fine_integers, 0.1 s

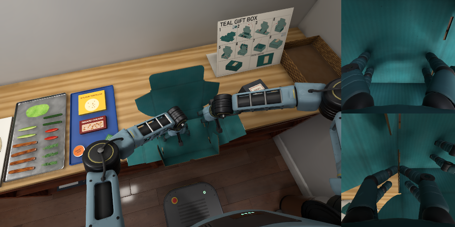R 488 -132 946, 23 0 -97, 1 100 0, 0, tips 19 -6 130, 19 8 131, -19 22 131, -19 -21 131. L 462 33 875, 1 0 -100, 1 100 0, 108, tips 19 62 131, 19 -62 131, -19 -62 131, -19 61 131. Base. Camera 215 104 1681, 41 -8 -91, -23 -97 -2
48841,-13180,94571,169,29121,29,0,1877,-560,13000,1857,826,13052,-1857,2205,13136,-1857,-2149,13126,46250,3316,87473,191,31320,6,10751,1852,6172,13078,1857,-6199,13065,-1857,-6166,13123,-1857,6148,13125,0,0,0

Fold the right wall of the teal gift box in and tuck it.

47713,-13097,93409,165,29323,-16,0,1908,461,12495,1857,-588,12342,-1857,2241,13145,-1857,-2185,13135,46294,3480,86824,189,31414,11,10527,1849,6046,13176,1857,-6104,13101,-1857,-6049,13192,-1857,6033,13187,-2,2,0
